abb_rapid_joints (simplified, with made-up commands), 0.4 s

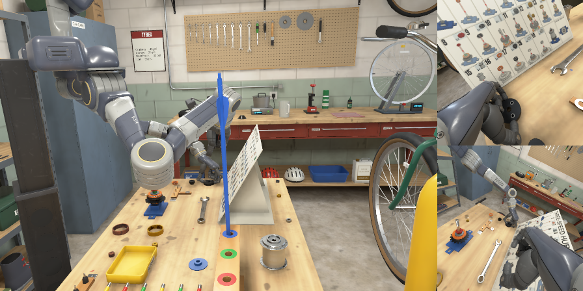R joints 82 61 -73 103 97 -88 -30, 382 -264 1098, -20 16 -97, 61 80 0, 21, tips 17 22 107, 17 72 108, 6 44 74, -10 40 66, -21 39 59. L joints 15 51 -72 41 92 -51 -43, 554 11 859, -26 -18 -95, -59 81 1, 30, tips 16 -16 108, 16 -77 107, 6 -44 67, -10 -40 60, -21 -39 54. Torso joints 709. Base. Camera -156 -1100 1393, 55 79 -26, 82 -58 -3
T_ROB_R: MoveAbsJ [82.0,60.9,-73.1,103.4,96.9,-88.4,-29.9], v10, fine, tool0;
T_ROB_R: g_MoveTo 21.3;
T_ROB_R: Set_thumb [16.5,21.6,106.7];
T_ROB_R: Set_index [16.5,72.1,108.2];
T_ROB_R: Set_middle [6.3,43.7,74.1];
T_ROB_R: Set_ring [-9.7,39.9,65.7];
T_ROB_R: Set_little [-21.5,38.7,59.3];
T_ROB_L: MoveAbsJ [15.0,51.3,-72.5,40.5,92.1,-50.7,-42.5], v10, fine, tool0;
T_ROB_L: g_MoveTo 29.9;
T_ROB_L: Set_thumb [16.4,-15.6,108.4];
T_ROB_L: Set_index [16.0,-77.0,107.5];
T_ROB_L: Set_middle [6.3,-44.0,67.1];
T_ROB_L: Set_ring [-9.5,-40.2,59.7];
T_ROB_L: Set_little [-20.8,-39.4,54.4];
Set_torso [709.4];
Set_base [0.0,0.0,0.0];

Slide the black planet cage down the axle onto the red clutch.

T_ROB_R: MoveAbsJ [82.2,60.9,-73.1,103.6,97.0,-88.4,-29.9], v10, fine, tool0;
T_ROB_R: g_MoveTo 20.8;
T_ROB_R: Set_thumb [16.5,21.7,106.7];
T_ROB_R: Set_index [16.5,72.1,108.1];
T_ROB_R: Set_middle [6.4,43.7,74.2];
T_ROB_R: Set_ring [-9.8,39.9,65.7];
T_ROB_R: Set_little [-20.8,39.4,59.1];
T_ROB_L: MoveAbsJ [21.4,50.8,-75.9,53.4,86.2,-51.1,-32.5], v150, fine, tool0;
T_ROB_L: g_MoveTo 15.3;
T_ROB_L: Set_thumb [16.0,-25.6,107.5];
T_ROB_L: Set_index [17.9,-66.9,105.0];
T_ROB_L: Set_middle [6.3,-44.0,63.6];
T_ROB_L: Set_ring [-9.6,-40.7,58.0];
T_ROB_L: Set_little [-20.8,-39.9,52.6];
Set_base [0.1,0.0,0.0];
